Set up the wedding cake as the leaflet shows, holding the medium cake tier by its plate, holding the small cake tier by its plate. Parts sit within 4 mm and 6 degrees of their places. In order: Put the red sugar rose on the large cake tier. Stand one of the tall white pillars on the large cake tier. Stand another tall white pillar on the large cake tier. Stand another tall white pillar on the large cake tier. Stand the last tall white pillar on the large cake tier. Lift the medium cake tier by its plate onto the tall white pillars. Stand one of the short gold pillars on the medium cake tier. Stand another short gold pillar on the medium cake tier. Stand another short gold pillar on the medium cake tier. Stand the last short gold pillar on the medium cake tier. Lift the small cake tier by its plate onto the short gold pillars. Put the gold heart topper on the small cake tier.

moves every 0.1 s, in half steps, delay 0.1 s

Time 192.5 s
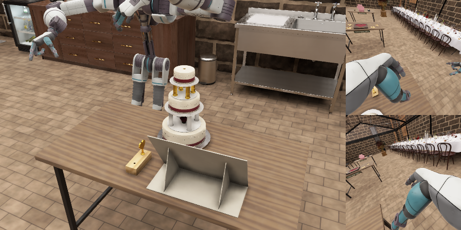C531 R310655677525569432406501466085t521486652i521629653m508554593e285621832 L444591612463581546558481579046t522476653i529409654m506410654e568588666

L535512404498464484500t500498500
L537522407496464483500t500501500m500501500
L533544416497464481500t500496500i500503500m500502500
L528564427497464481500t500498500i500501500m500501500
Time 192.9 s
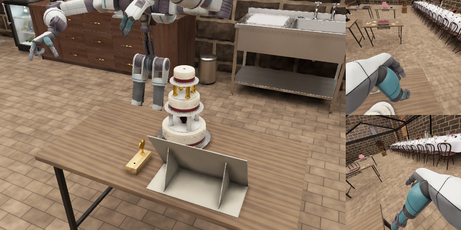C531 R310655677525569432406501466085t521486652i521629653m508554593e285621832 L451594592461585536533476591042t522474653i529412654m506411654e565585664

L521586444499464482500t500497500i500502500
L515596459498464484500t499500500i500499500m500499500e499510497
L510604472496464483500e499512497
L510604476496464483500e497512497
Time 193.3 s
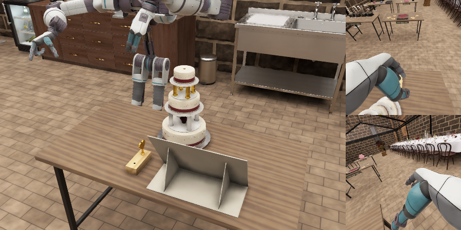C531 R310655677525569432406501466085t521486652i521629653m508554593e285621832 L455611581463589526506474596039t521472653i529413654m506412654e564586662

L509606478499464482500
L509606478499464482500
L508606475499464482500
L506604474499464482500e470516479
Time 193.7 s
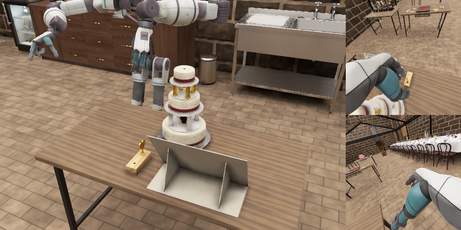C531 R310655677525569432406501466085t521486652i521629653m508554593e285621832 L457629576468593517481476595040t521472653i529412655m506412654e562589661

L506604474499464482500e464516476
L507604477499464482500e459520474
L507606477499464482500e453524472
L506606476498464484500e449526472
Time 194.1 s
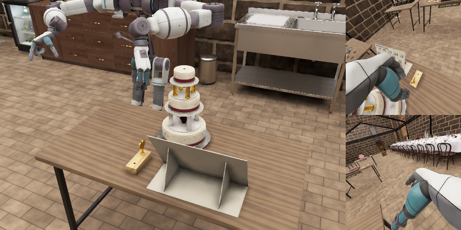C531 R310655677525569432406501466085t521486652i521629653m508554593e285621832 L459653570476597508451481585040t521472653i529412655m506411654e555593656

L508606475499464482500e441530469
L506602474499464482500e435532469
L506606474499464482500e429538468
L506604474499464482500e426540474
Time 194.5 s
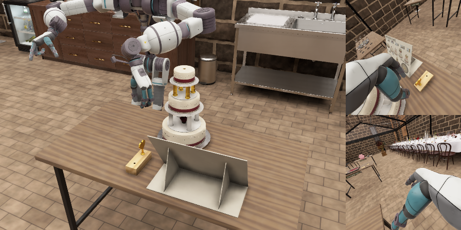C531 R310655677525569432406501466085t521486652i521629653m508554593e285621832 L461675564486599503429488569040t521472653i529412655m506411654e543599650

L506600474498464484500e419542475
L506602476498466484500e414548477
L507602477499472487500e421552482
L507596479500480489500e434552488
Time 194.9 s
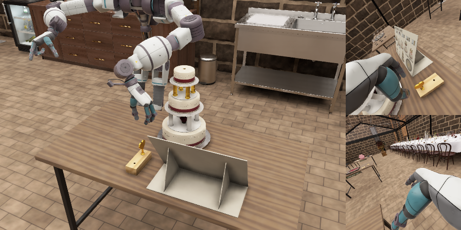C531 R310655677525569432406501466085t521486652i521629653m508554593e285621832 L463695558497600500413497549040t521472653i529412655m506411654e527608645

L504576484e455540494
L503556493499496497500e475528498
L502526496
hold
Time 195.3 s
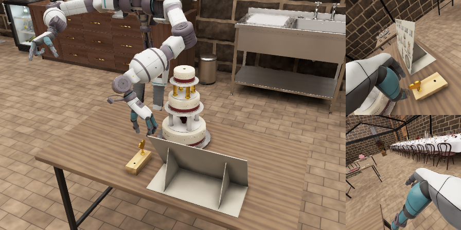C531 R310655676525569432406501466085t521486652i521629653m508554593e285621832 L464710555500600500410500543040t521472653i529412655m506411654e517616643

hold
hold
hold
hold
